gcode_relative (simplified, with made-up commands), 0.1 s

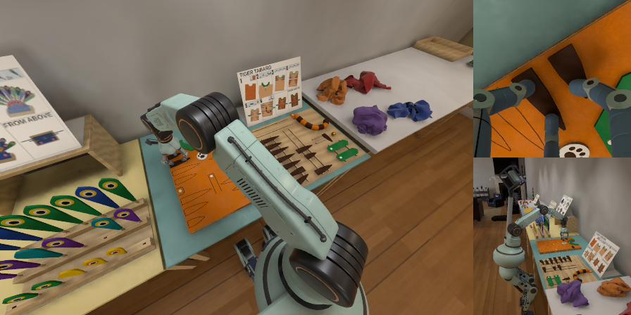R 569 230 44, 1 1 -100, 46 -89 0, 46, tips 0 -31 147, 27 15 147, -27 15 146. Base. Head -28 55. Camera 38 176 692, 50 -27 -82, -47 -88 0

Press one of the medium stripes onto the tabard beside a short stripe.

G91 G1 X-0.2 Y-0.1 Z1.7 A0.0 B0.0 C0.0 S45.9
